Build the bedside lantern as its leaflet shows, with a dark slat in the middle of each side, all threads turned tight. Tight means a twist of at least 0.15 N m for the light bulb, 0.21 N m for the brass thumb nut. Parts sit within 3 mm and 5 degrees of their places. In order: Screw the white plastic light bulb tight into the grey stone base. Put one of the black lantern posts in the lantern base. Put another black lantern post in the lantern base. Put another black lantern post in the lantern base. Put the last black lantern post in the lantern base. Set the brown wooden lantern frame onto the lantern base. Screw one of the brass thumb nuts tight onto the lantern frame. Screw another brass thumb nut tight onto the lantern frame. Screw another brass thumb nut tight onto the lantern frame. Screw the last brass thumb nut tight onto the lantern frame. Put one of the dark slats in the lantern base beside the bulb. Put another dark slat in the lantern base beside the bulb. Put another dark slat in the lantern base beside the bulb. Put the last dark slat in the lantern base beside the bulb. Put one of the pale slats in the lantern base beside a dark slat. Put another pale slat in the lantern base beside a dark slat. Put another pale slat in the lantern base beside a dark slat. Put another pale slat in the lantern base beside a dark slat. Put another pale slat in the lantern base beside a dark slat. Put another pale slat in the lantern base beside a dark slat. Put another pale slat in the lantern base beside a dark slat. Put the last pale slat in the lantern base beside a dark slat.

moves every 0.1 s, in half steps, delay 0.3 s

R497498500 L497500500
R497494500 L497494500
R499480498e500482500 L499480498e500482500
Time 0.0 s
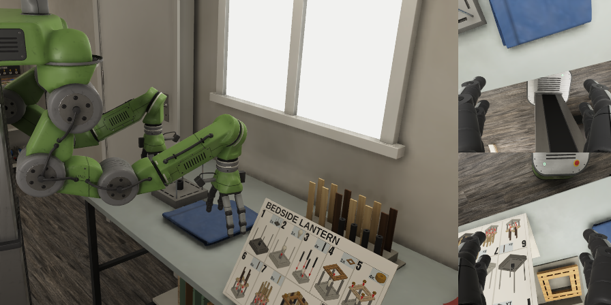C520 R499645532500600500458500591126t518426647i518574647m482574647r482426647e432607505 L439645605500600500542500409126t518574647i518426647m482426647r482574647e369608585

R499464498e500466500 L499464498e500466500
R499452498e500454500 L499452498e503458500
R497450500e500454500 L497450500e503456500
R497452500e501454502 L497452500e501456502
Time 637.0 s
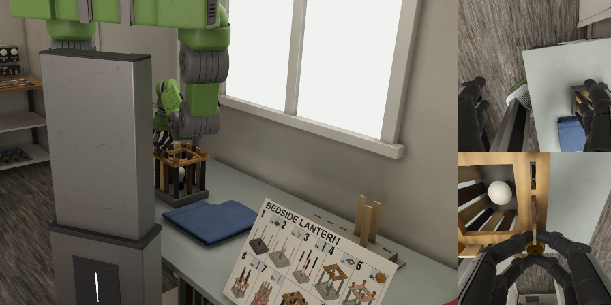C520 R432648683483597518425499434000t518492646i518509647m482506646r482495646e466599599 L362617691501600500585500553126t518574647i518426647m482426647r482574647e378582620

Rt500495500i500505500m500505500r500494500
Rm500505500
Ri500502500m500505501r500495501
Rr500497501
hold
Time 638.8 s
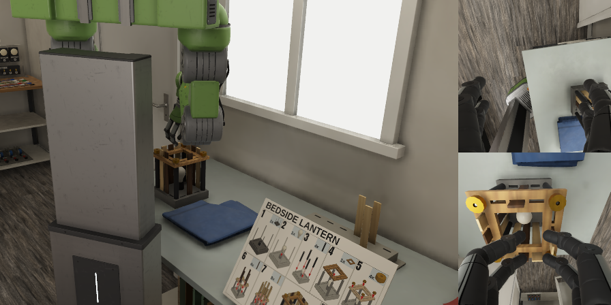C520 R458637672482597519425499434022t518481646i518519646m482519646r482481647e479601586 L362617690501600500585500553126t518574647i518426647m482426647r482574647e378582620

R625506456
R627506454499502498500
R628504456
R628504459
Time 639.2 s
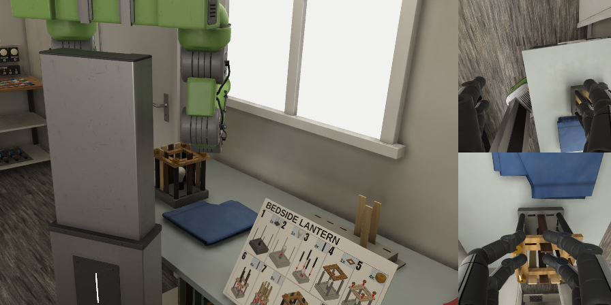C520 R481638664482597519425499434022t518481646i518519646m482519646r482481647e485602579 L362617691501600500585500553126t518574647i518426647m482426647r482574647e378582620

R627506454
R626506450
R621506444502500499500
R618504438
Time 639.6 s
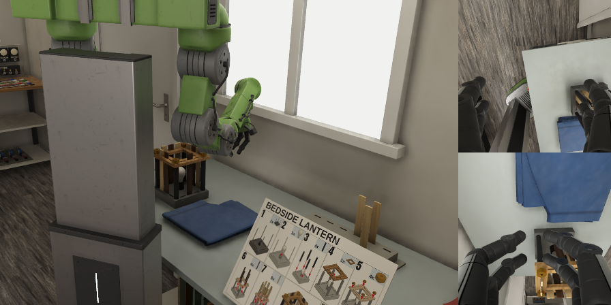C520 R508639655482597518424499434022t518481646i518519646m482519646r482481647e491602575 L362617690501600500585500553126t518574647i518426647m482426647r482574647e378582620

R616504432
R615504428499502498500
R612504428
R612504428
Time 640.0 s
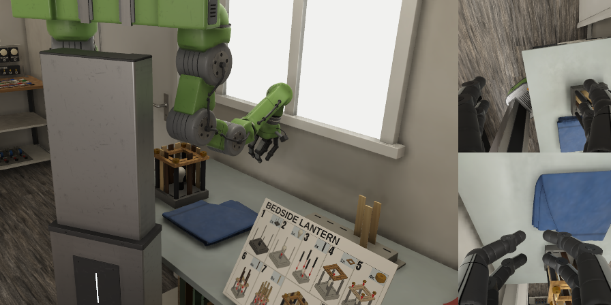C520 R537640642482596520424499434022t518481646i518519646m482519646r482481647e501599572 L362617691501600500585500553126t518574647i518426647m482426647r482574647e378582620

R613504429
R612504431500500497500
R614502434
R616502435
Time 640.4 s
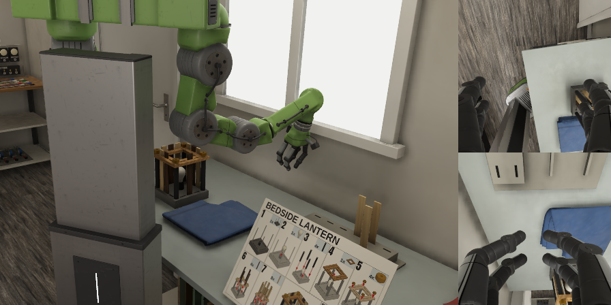C520 R559641628482596519424499435022t518481646i518519646m482519646r482481647e509596571 L362617690501600500585500553126t518574647i518426647m482426647r482574647e378582620

R616502435
R614502436500502497500
R610502440e586442490 Le500502503
R596502446e580442492
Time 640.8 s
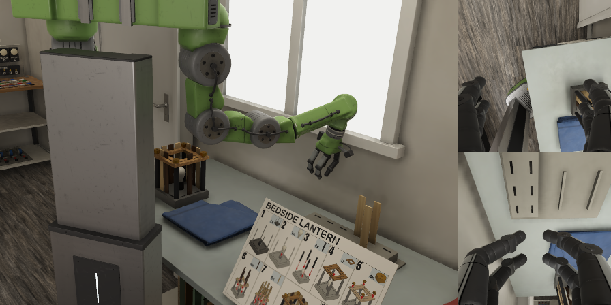C520 R586642612482596520424499435022t518481646i518519646m482519646r482481647e529589570 L363617690501600500585500553126t518574647i518426647m482426647r482574647e378582620

R565512462
R534522479
R513514491
hold
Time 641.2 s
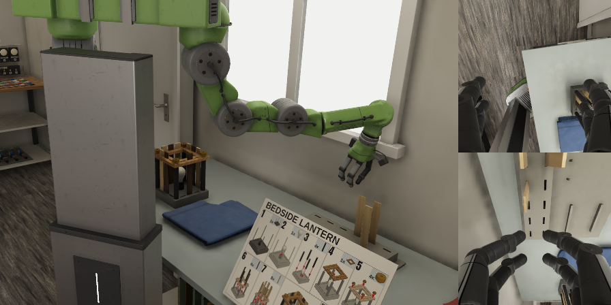C520 R607642601482596520424499435022t518481646i518519646m482519646r482481647e543580568 L363617690500600500585500553126t518574647i518426647m482426647r482574647e378582620

hold
hold
hold
hold
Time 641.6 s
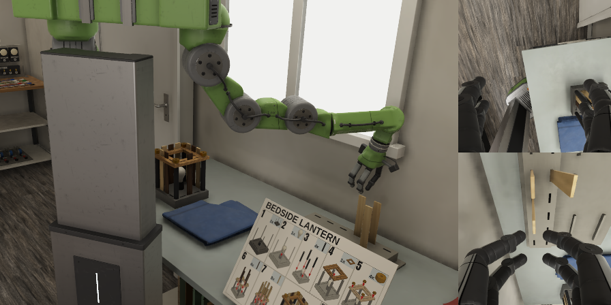C520 R612646598483597520424500436022t518481646i518519646m482519646r482481647e547578568 L363617690500600500585500553126t518574647i518426647m482426647r482574647e378582620

R497498500
R494498502
hold
R496498498
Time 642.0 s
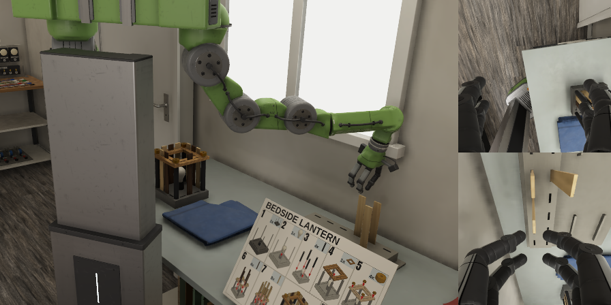C520 R612646599483597520424500436022t518481646i518519646m482519646r482481647e547579568 L363617690500600500585500553126t518574647i518426647m482426647r482574647e378582620

hold
hold
R497514497
R496528498502500499500
R496530498502502499500
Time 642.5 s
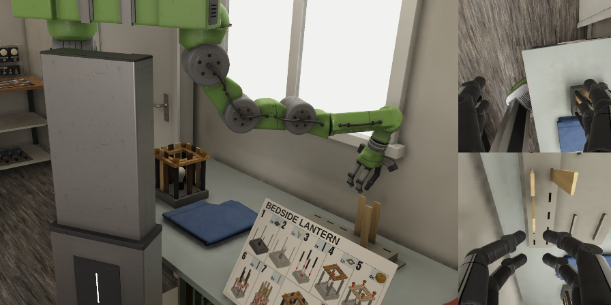C520 R611646599483597520424500436022t518481646i518519646m482519646r482481647e547579568 L363617690500600500585500553126t518574647i518426647m482426647r482574647e378582620

R497524497
R499514498
hold
hold
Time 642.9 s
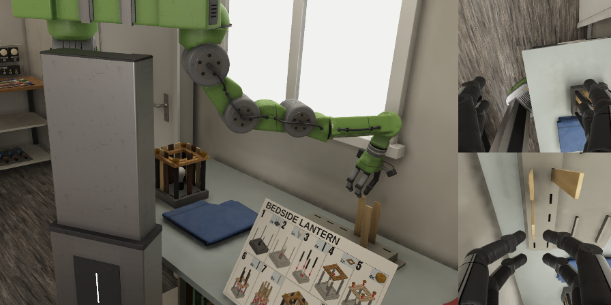C520 R611651599484597520423501436022t518481646i518519646m482519646r482481647e547581568 L363617690500600500585500553126t518574647i518426647m482426647r482574647e378582620

hold
R496498498502500499500
hold
Rt500505500i500496500m500496500r500505500
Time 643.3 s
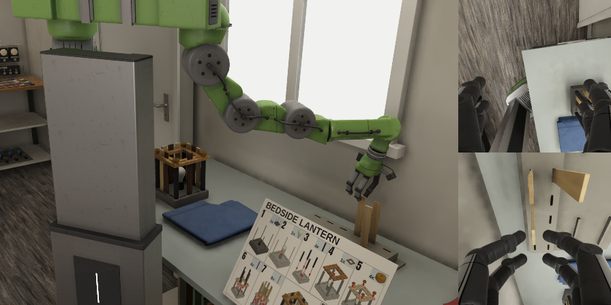C520 R611653599484597521423501436022t518481646i518519646m482519646r482481647e547582568 L363617690500600500585500553126t518574647i518426647m482426647r482574647e378582620

R499496498
Ri500496500r500505500
Rt500505500i500496500m500496500r500505500
Ri500496500m500496500r500505500
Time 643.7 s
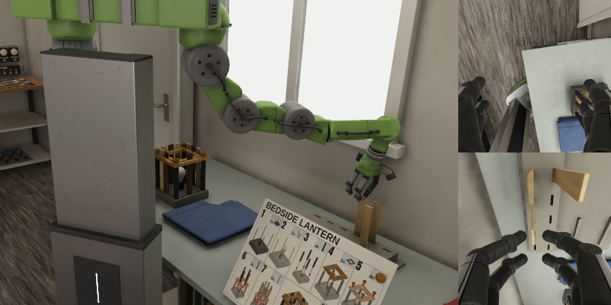C520 R611653599484596521423502436018t518483646i518518646m482517646r482483647e546583567 L363617690500600500585500553126t518574647i518426647m482426647r482574647e378582620

Rt500504500i500496500m500496500r500505500
Rt500505500i500496500m500496500r500505500
Ri500496500m500496500r500505500
Rt500505500i500496500m500496500r500505500
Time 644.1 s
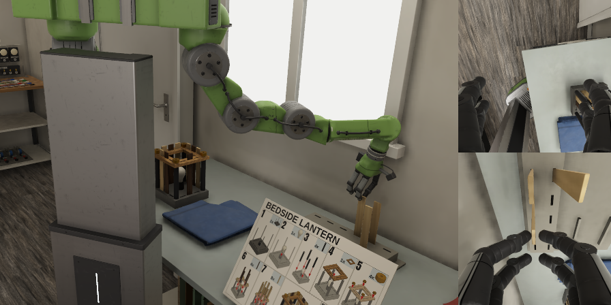C520 R611653599484596521423502436008t518489646i518513646m482513646r482489647e546582567 L363617690500600500585500553126t518574647i518426647m482426647r482574647e378582620

Rt500499500i500501500m500496500r500504500
Ri500501500m500496501
Rt500506497i500491496m500493497r500508496
Rt500517492i500476488m500479488r500522487
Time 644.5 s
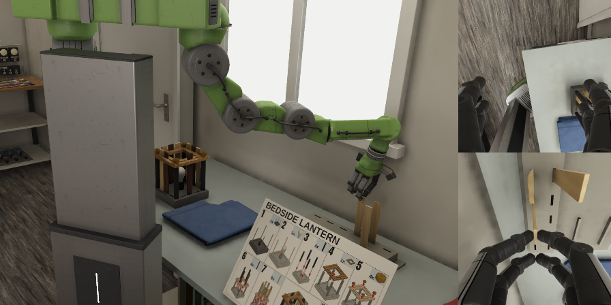C520 R611653599484596521423502436002t518493647i518511647m482508646r482494647e546582567 L363617690500600500585500553126t518574647i518426647m482426647r482574647e378582620

Rt500525486i500465479m500468478r500534477
Rt500526484i500463476m500466476r500535474
R499494498i500464476r500535475
R499480498
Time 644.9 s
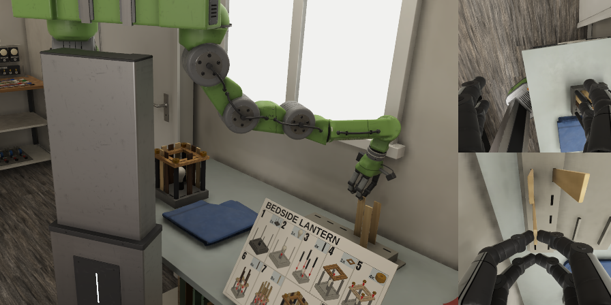C520 R611653599484596521423502436000t518494646i518509646m482506646r482496646e546582567 L363617690500600500585500553126t518574647i518426647m482426647r482574647e378582620

R496458498m500467477
R496432498
R496404498
R496382498
R496374498
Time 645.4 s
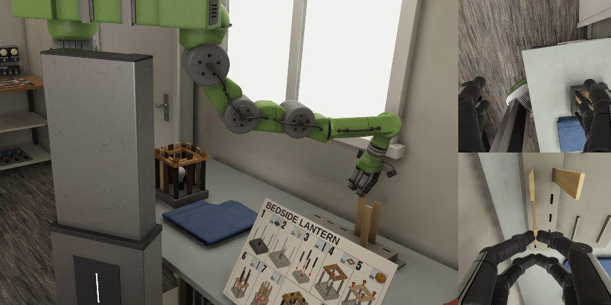C520 R611649599485597521423502436000t518495646i518509646m482506646r482496646e546581567 L363617690500600500585500553126t518574647i518426647m482426647r482574647e378582620

R497370500
R497368500e512432505
R480386517
R452416546
